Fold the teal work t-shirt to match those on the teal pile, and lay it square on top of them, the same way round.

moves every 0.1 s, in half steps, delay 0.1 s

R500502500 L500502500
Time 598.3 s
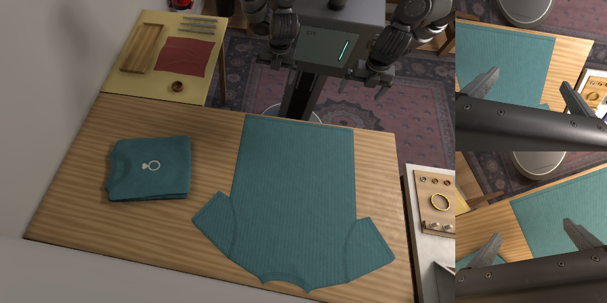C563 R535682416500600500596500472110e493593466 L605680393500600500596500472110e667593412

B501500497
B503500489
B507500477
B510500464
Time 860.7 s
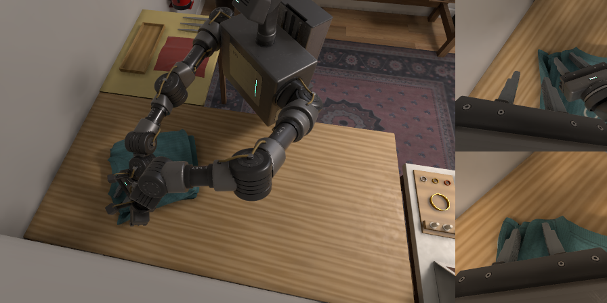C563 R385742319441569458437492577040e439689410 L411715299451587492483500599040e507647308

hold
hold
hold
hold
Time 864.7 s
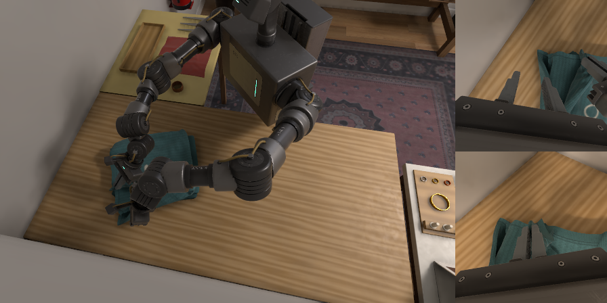C563 R386730331441569458436492577004e422685423 L411715299451587492483500599040e507647308

R513482536500500496500
R513486538e483502521
R515490537501502494500e484502514
R514496538e485492517
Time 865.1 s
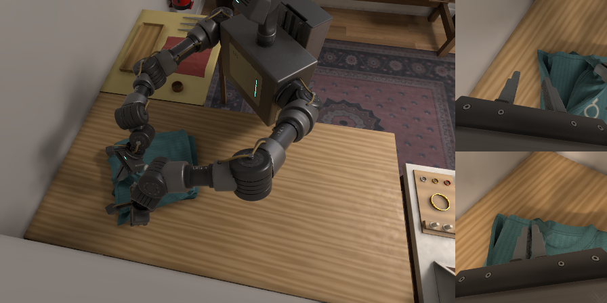C563 R388725338443570458436494577004e417685428 L411715299451587492483500599040e507647308

R514494538500500496500e483476521
R516500539502500496500e479462523 Le502496501
R516500539503500495500e480448521
R514496538e482438527
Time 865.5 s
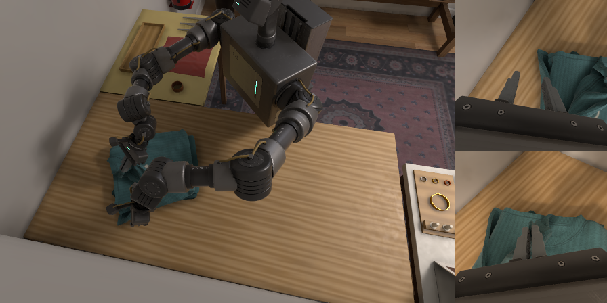C563 R391725346444572458436495577004e413684432 L411715299451587492483500599040e507648308

R517506542503500495500e483448530
R513504540e487452522
R513504538503500495500e488460525
R514504534e490468520
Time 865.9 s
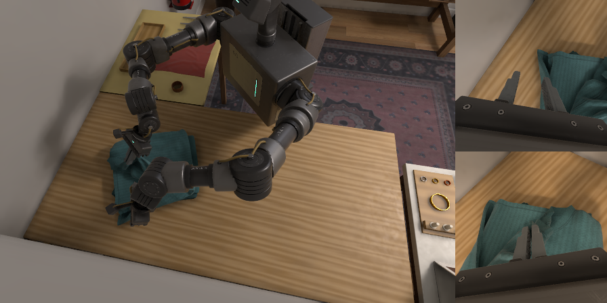C563 R394724354446574459436496577004e410674438 L411715299451587492483500599040e507647308

R513506531502500496500e492476516
R510506525e494474517
R507508521e496478513
R504506518501500498500e496478512
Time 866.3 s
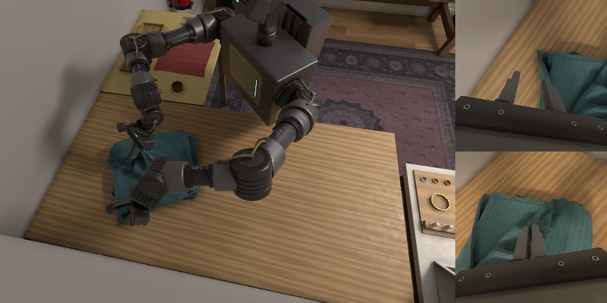C563 R397725360448575460436497577004e408669442 L411715299451587492483500599040e507647308

R506504514e498480508
R504502509501500498500
hold
hold
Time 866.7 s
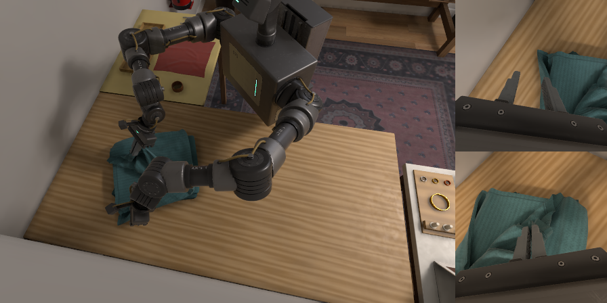C563 R398726363448576460436497577004e407667444 L411715299451587492483500599040e507647308

hold
hold
R500502500
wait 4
L491508500500500500494
L480514499
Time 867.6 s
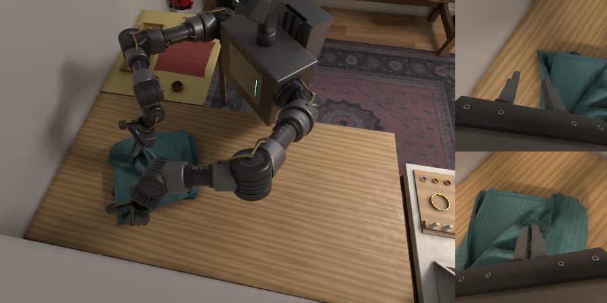C563 R398726363449576461436497577004e407667443 L411715299451587492483500599040e507647308

L467524499503500499500
L459530497
L452538498503500499500
L449540499
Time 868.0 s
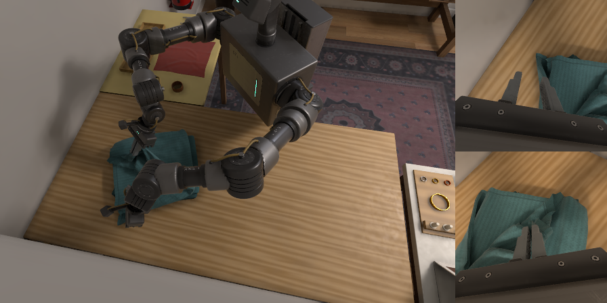C563 R398726363449576461436497577004e407667443 L405718299451587493483499599034e501651310

L448544501502500501500
L451548500503500499500
L451550500503500499500
L451550500503500499500
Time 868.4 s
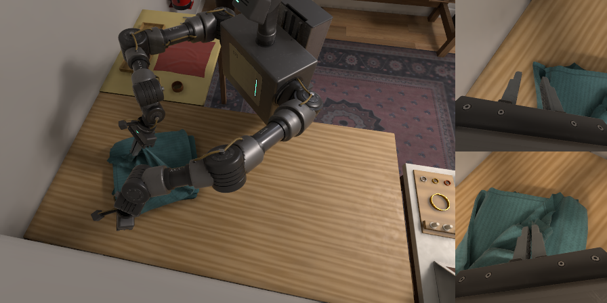C563 R398726363449576461436497577004e407667443 L395727299452587494484497599034e490659317

L453554501503500499500
L457556501503498499500
L472554502
L484550501500500500500
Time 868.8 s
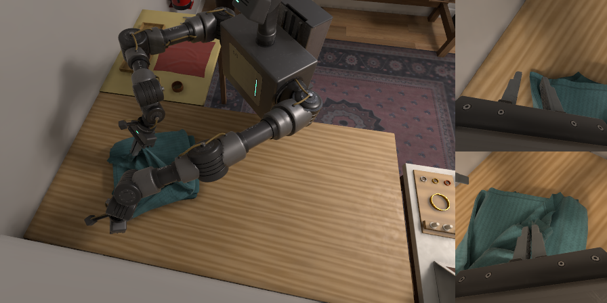C563 R398726363449576461436497577004e407667443 L386737299453588497483495598034e477672330

L495542497
L498534499
L499518497
L500508500
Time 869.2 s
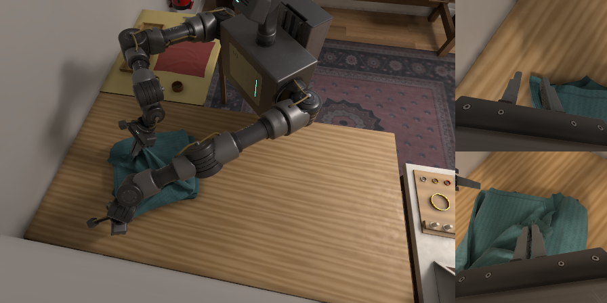C563 R398726363449576461436497577004e407667443 L384746299453588497483495598034e474681335

hold
hold
hold
hold
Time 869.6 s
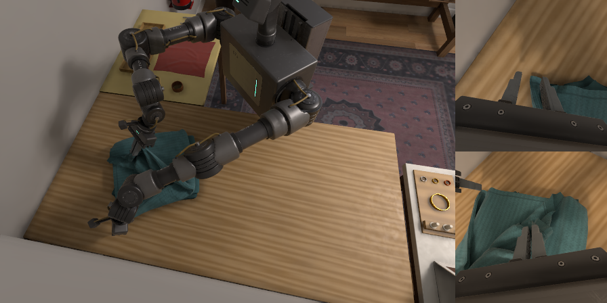C563 R398726363449576461436497577004e407667443 L384747299453588497483495598034e474681335

hold
L499506502
L500510504
L499512506
L499512506
L499514506
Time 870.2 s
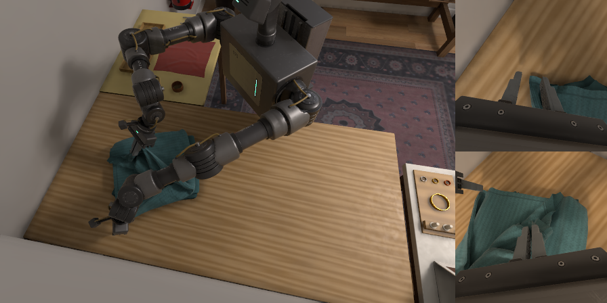C563 R398726363449576460436497577004e407667443 L384748299453588497483495598034e474682335

L502514505
L501514503
L501514503
L499514502
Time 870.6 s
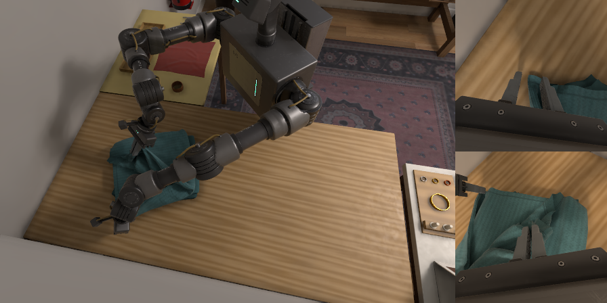C563 R398726363449576460436497577004e407667443 L384750300453588497483495598034e474683334

L499512502
L500512500
L500514500
L500514500
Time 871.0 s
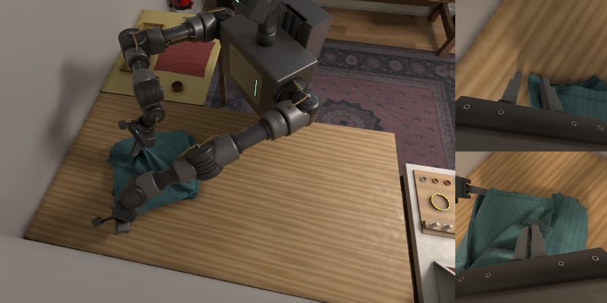C563 R398726363449576461436497577004e407667443 L384752301453588497483495598034e474684335

L500514500
L500502500
hold
hold
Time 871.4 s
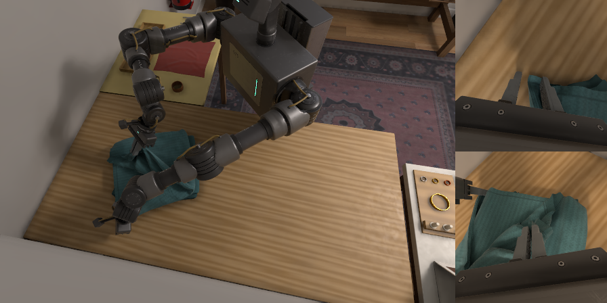C563 R398726363449576460436497577004e407667443 L384753301453588497483495598034e474685335

hold
hold
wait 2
L500504500
L500504500500500500494
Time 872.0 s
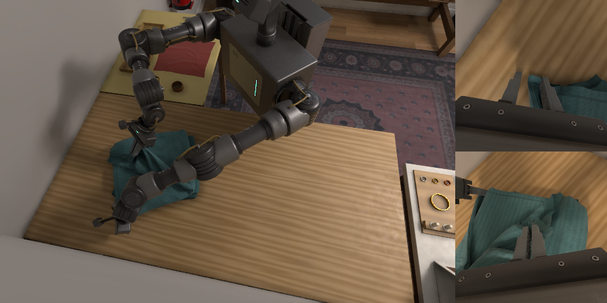C563 R398726363449576460436497577004e407667443 L384753301453588497483495598034e474685335

L499504502
L498504504500500500489
L499504506
L499504506500500500494
L499504506
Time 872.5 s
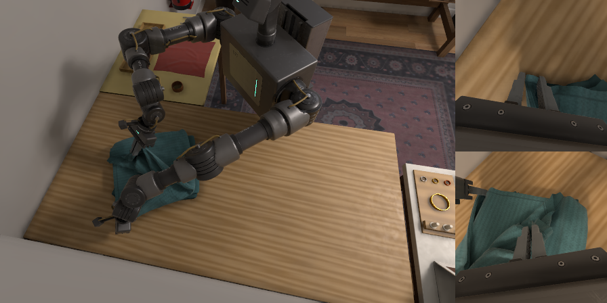C563 R398726363449576460436497577004e407667443 L384753301453588497483495598023e474684334

L497506505500500500495
L499506506
L498506508500500500494
L498506508500500500494
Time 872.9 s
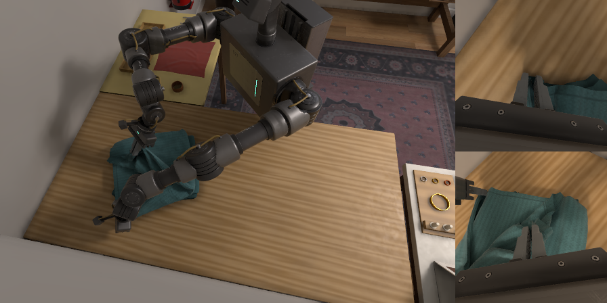C563 R398726363449576460436497577004e407667443 L384753302452588497483495598012e474684334

L497506510
hold
hold
hold
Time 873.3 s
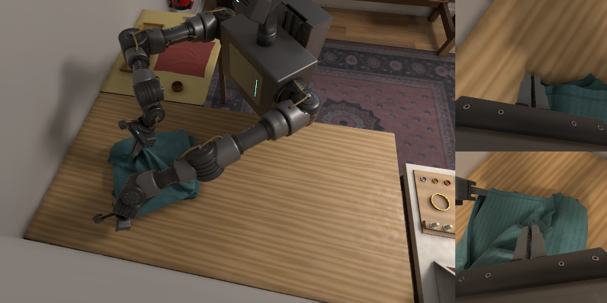C563 R398726363449576460436497577004e407667443 L383753304452588496483495598003e475683333

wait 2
L499502502
L500498500501500498500
L500492500
L499486497
L499480497
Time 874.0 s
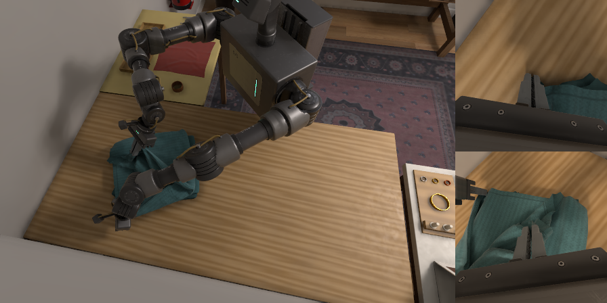C563 R398726363449576461436497577004e407667443 L383752304453588497483495598003e474682334

L499478497500500500495
L501474498
L500470500501502498500
L499468502503502499500
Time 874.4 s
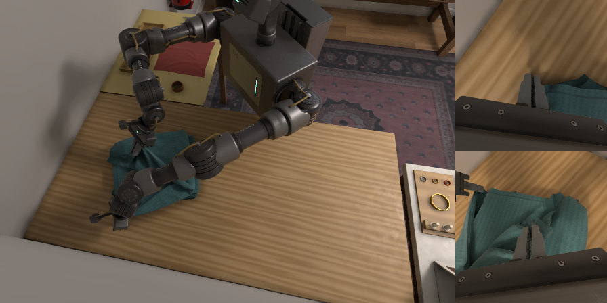C563 R398726363449576461436497577004e407667444 L383748303453588497483495598003e474680334

L500468504504500500500
L501466503
L502468505504500500500
L499468511504500500500
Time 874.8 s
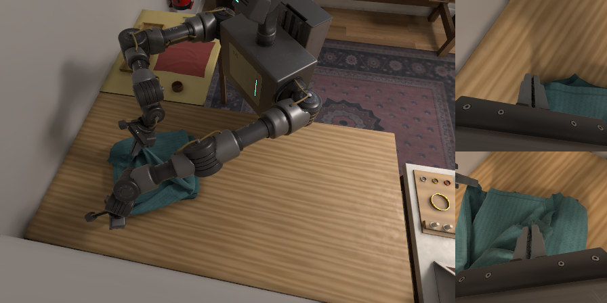C563 R398726363449576460436497577004e407667444 L383741304453588499483493598002e474676334

L500468513506500501500
L499468520506500501500
L500470522506500501500
L497478528506500501500
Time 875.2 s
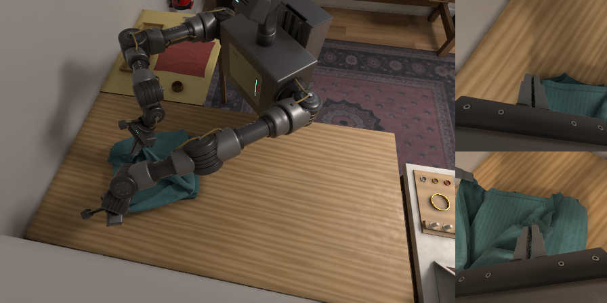C563 R398726363449576460436497577004e407667443 L383735306453588502483489598002e475671334

L497486528509500500500
L496494530509500500500
L496498531511500501500
L496502536511500501500
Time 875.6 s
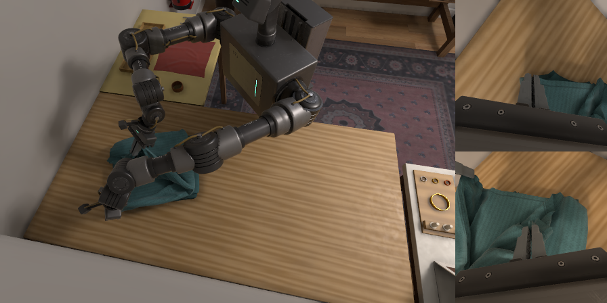C563 R398726363449576460436497577004e407667443 L383730312453588507483484597002e475668334

L496504536511500501500
L496506536511500501500
L495508533511500501500
L495510529511500501500
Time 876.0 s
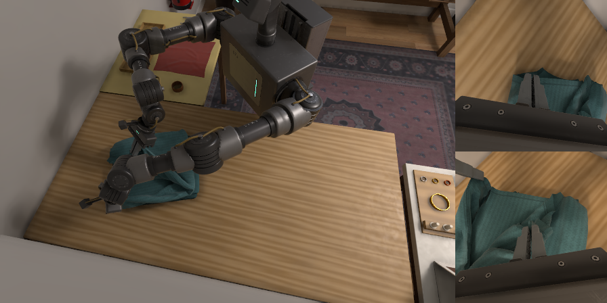C563 R398726363449576460436497577004e407667443 L381730319452587513483476596002e476668333

L496516527511502501500
L496518521508502502500
L497520519506500501500
L497520514506500501500
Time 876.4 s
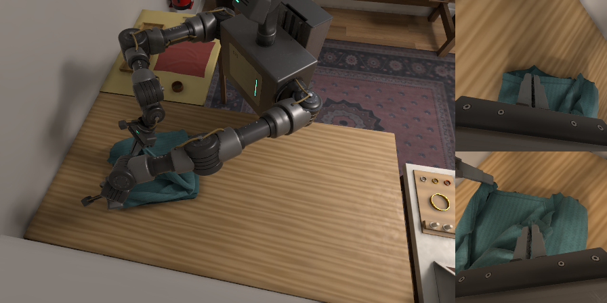C563 R398726363449576460436497577004e407667443 L380733324452585519484470594002e475670333

L498520513506500501500
L497516510504500500500
L498512508
L500508504
